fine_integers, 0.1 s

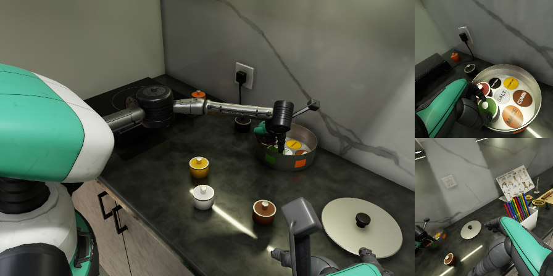R 454 -220 1170, 22 77 -59, 95 -31 -5, 96, tips 15 -12 123, 21 106 124, 4 106 125, -13 107 122, -28 104 102. L 683 289 941, 28 0 -96, 3 -100 1, 14, tips 15 -27 125, 15 -69 125, 7 -43 69, -10 -40 61, -22 -40 55. Base. Camera 223 -429 1552, 25 78 -58, 95 -30 1
45372,-22046,117009,-19505,-13829,-9440,9600,1495,-1204,12306,2112,10565,12424,395,10633,12532,-1255,10668,12163,-2813,10437,10222,68330,28889,94140,31050,497,4475,1429,1478,-2660,12479,1528,-6912,12547,682,-4266,6903,-992,-4031,6106,-2165,-3977,5492,0,0,0

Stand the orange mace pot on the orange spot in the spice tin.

45359,-22038,117017,-19504,-13830,-9443,9600,1492,-1200,12307,2113,10562,12425,393,10631,12533,-1256,10666,12164,-2814,10435,10224,68326,28897,94134,31051,498,4474,1432,1496,-2561,12477,1527,-6711,12547,582,-4266,7103,-992,-4031,6306,-2065,-3877,5892,-29,5,0
